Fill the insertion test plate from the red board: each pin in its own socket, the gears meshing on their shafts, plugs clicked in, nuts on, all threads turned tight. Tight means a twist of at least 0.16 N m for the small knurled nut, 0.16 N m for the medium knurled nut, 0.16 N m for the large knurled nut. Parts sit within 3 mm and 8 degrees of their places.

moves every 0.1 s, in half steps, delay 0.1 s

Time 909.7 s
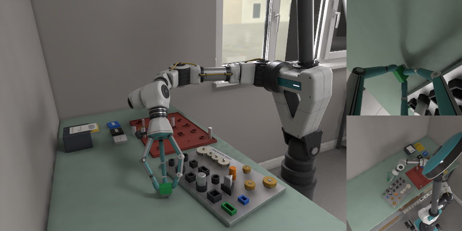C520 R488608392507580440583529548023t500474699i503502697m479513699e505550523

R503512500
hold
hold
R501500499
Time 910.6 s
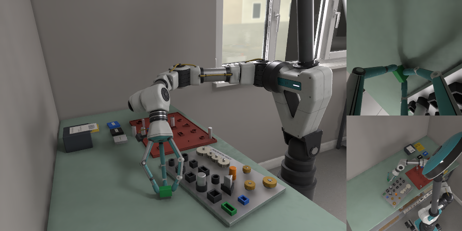C520 R488610392507580440583528547023t500474699i503502697m479512699e505551523

Rt500499500i501500500m499500500
Rt500499500i501501500m499500500
Rt500498500i502501500m499501500
Rt500498500i503502500m498501500
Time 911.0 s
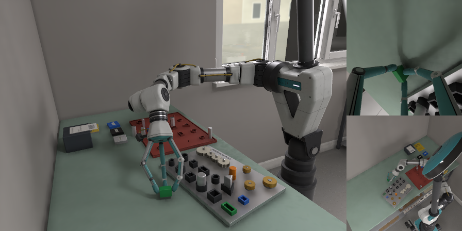C520 R488610393507580440583528547026t500473699i503502697m477514700e505551523

Rt500494500i507504500m495503499
Rt500493500i515509501m494503499
Rt500496500i519511502m496502500
Rt500500501i515509501m500500501
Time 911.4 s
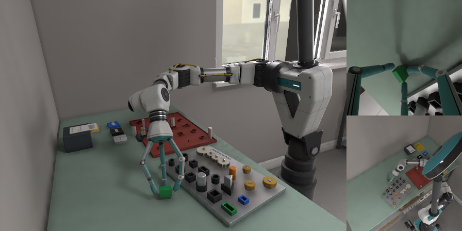C520 R488610392507580440583528547047t500465699i519511699m472517699e505551523

Rt500503501i508505501
Rt500502500i505503501m501499500
R503500500i505503502
Ri506503502
R503496500i507504501
R503478500i507504501
